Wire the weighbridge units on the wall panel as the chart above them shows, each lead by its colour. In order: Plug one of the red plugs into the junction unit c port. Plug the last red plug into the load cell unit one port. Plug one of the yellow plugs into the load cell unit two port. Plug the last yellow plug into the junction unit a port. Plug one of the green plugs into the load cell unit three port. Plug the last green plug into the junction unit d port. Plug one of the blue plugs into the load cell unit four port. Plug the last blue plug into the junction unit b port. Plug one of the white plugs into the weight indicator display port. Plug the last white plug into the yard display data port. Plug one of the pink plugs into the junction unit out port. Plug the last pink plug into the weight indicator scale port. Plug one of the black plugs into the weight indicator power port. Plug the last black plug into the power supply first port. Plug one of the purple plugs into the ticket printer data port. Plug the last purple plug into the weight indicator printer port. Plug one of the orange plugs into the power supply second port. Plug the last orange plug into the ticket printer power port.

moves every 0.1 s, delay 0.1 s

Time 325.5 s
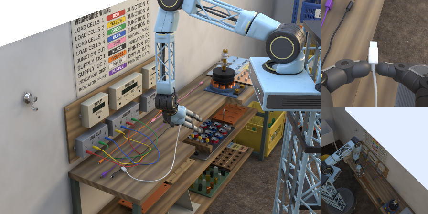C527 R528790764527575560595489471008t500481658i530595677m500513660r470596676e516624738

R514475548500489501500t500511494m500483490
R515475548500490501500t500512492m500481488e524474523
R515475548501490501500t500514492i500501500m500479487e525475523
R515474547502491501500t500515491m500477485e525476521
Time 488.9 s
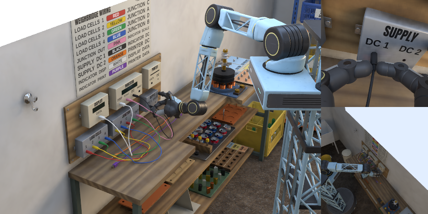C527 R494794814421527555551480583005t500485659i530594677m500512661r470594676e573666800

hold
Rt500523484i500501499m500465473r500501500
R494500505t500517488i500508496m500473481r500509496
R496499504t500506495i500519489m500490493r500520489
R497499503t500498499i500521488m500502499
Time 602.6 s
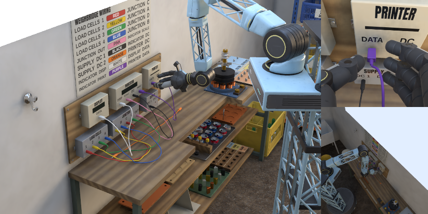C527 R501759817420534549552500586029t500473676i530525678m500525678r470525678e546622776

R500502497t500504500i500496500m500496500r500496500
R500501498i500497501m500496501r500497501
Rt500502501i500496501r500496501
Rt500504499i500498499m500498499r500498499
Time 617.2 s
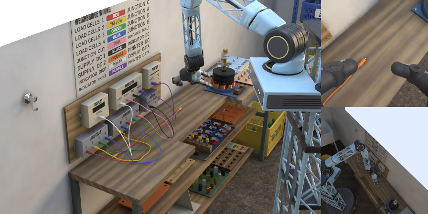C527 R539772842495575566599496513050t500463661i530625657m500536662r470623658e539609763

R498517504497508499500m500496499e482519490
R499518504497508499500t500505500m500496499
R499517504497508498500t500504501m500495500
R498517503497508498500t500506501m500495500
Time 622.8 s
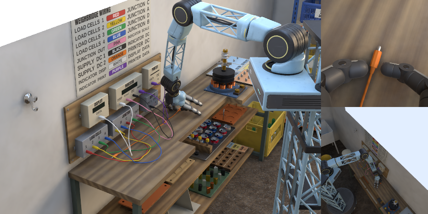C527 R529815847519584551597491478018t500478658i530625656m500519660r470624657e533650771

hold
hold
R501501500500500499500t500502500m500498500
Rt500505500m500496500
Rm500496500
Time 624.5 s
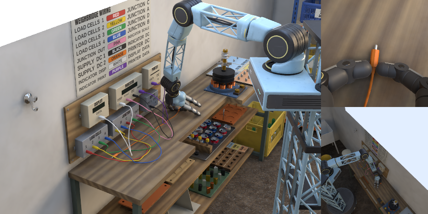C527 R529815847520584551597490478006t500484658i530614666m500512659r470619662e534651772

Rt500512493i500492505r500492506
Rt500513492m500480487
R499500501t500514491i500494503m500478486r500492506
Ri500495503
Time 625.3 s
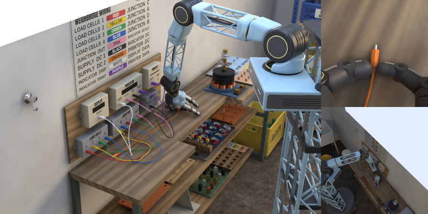C527 R529814847521584551597490478005t500484658i530599675m500512660r470614665e534650772

R502479499i500497501r500492505
R507469502501499501500t500513492i500497501m500481488r500492505
R513463505502497501500t500509495i500497501m500486492r500492505
R517459512503495500500t500508496m500488494r500491504
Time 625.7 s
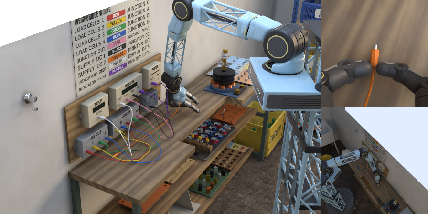C527 R530807847519583552597491478005t500484658i530595676m500512660r470605671e533643770

R519459516504494500500t500507496m500489494r500493503
R521459519504493500500r500495502
R524458521504493501500i500501500r500497501
R525455522505492501500r500498501
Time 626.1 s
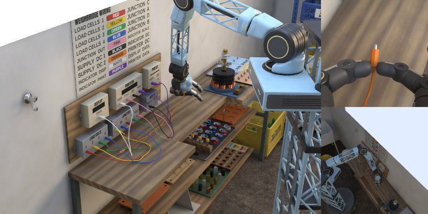C527 R537790853514581557599492486005t500484658i530593677m500512661r470596675e534629767

R525454522505492500500t500509495m500486492
R524454522505491500500t500510494m500484491
R524454522505491501500t500512493m500482489
R526454523505492501500t500513492m500480487
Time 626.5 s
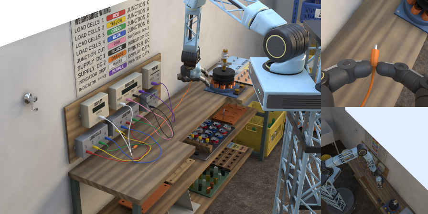C527 R547772862507577564600493497005t500484658i530595677m500512661r470594676e550612775

R525455523504492501500t500514491m500478486
R523455522504492501500
R524455522505491501500
R526454522505491501500
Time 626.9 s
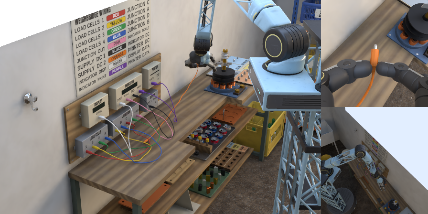C527 R557753871499573569600494508005t500484658i530595677m500512661r470594676e569597780

R526454522505492501500
R524454522505492501500
R525455522505491501500
R525455522504491501500
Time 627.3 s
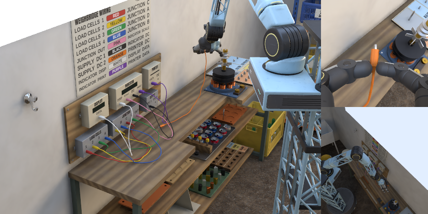C527 R567734880490567573598494519005t500484658i530595677m500512661r470594676e588585781

R525456522504492501500
R521460520504493501500
R517469515504494500500
R512479511503496500500
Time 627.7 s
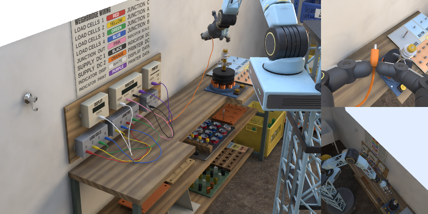C527 R576717889482563575595493529005t500484658i530595677m500512661r470594676e607576779

R505490505m500479486
R501497501500499501500t500512492i500499500m500481488
Rt500509495i500498500m500486492r500498501
Rt500507496m500489494
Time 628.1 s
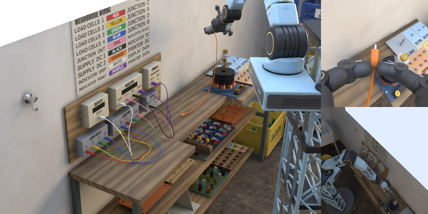C527 R579711892479561576594492533005t500484658i530594677m500512661r470594676e613574778

Rr500499500
Ri500501500r500501500
hold
R500500500
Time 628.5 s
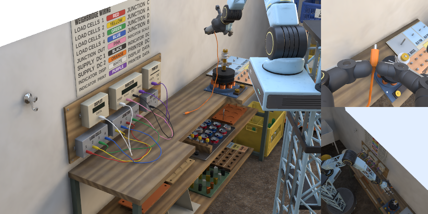C527 R579711892478561576594493533005t500484659i530593677m500512661r470593677e614574778

hold
hold
hold
R495508494499498500500
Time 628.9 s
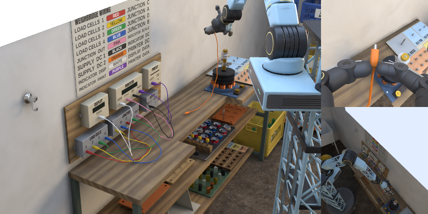C527 R579711892478561576594493533005t500484659i530594677m500512661r470594677e614574778

R488518487497495500500
R481530479495492500500
R477536475494489500500
R475541472493488500500
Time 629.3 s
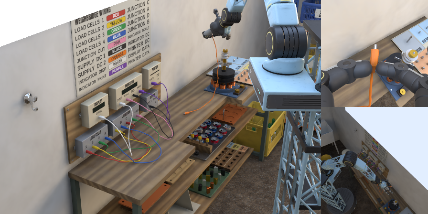C527 R575718887474564572592494539005t500484659i530594677m500512661r470594677e615576780

R474540472492488500500t500508495i500501499m500488493r500501499
R473541472492488500500t500509494m500486491
R473541471493488500500t500510493m500484490
R474541472493488500500t500512493m500482489
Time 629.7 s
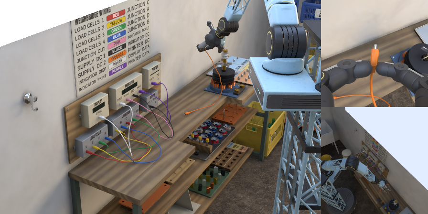C527 R564735876464571561585498553005t500484658i530594676m500512661r470594676e619585787

R474541472492488500500t500513492m500481488
R473541472492488500500m500480487
R473541471492488501500
R473541472493487501500
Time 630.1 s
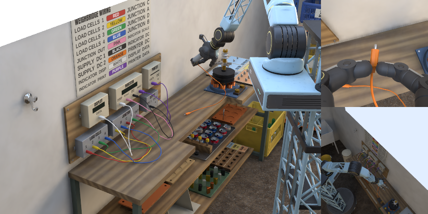C527 R553752864456577546575503566005t500484658i530595676m500512661r470595676e622597795

R474541472493487500500
R474541472493488500500
R472540471493489500500
R471538469493490500500
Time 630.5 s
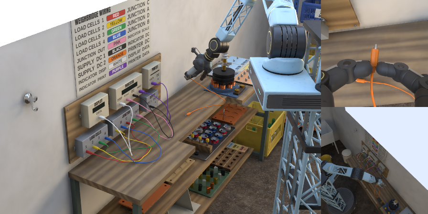C527 R543769853449580531562510578005t500484659i530595676m500512661r470595676e626613803

R470535468494491500500
R467531466496494500500t500512493i500499501m500482489r500499501
R465528464498496500500t500511493m500484490e459517503
R464523463499498500500t500509494m500486492e448509499
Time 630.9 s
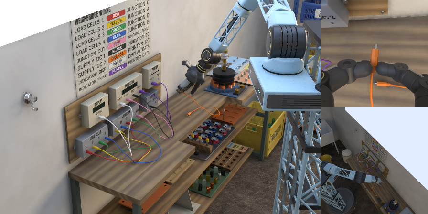C527 R530783840446582518553516583005t500484659i530595676m500512661r470595676e622627807

R465519466t500506496m500490494r500499500e446506496
R466514473t500507496m500489494e449505494
R467512482m500490494e456506493
R471508491m500489494r500501500e466506494
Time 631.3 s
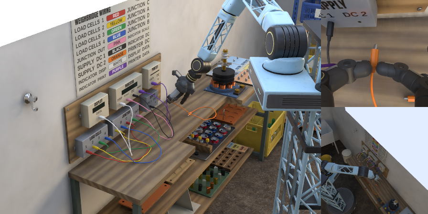C527 R516792826446582516551518584005t500484659i530594677m500512661r470593677e602631806

R476505497i500501500e475505495
R486502500
hold
hold
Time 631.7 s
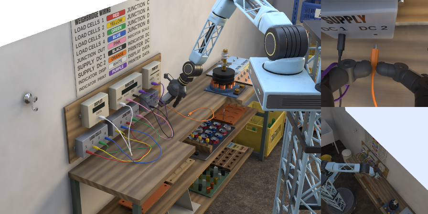C527 R506794824446583516551517584005t500484659i530595677m500512661r470594677e592633804

hold
hold
hold
hold
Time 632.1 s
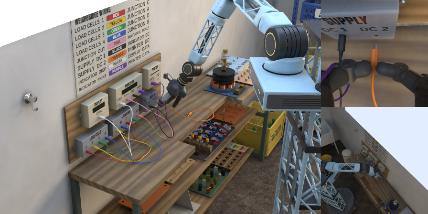C527 R506794824446583516551517584005t500484659i530595677m500512661r470594677e592633804

hold
hold
hold
Ri500500499
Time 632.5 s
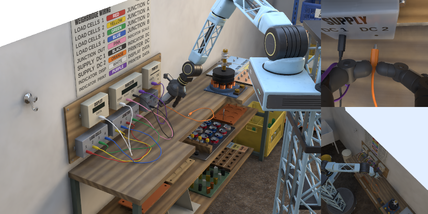C527 R506794824446583516551517584005t500484659i530595677m500512661r470594677e592633804

R499499501500499500500t500509495m500485492r500501499
R497498503500498499500t500510494m500485491
R496498505499497499500
R495498505499497499500
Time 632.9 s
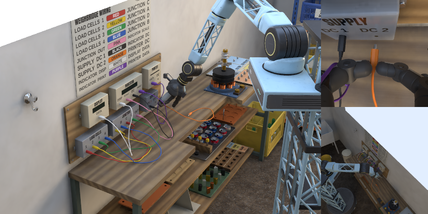C527 R506794824446583515550517585005t500484659i530594676m500512661r470595676e592633804

R496499504500497500500
R496499503500498500500
R496499503
R495499503
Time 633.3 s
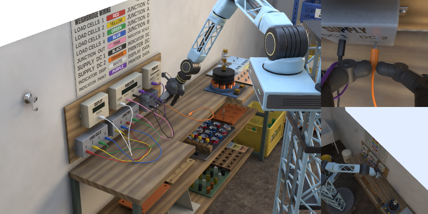C527 R504794826446583513547517587005t500484659i530595676m500512661r470595676e594635805

hold
Rt500511493m500483489r500499500
Rt500513492m500480487
Rt500515491m500477485
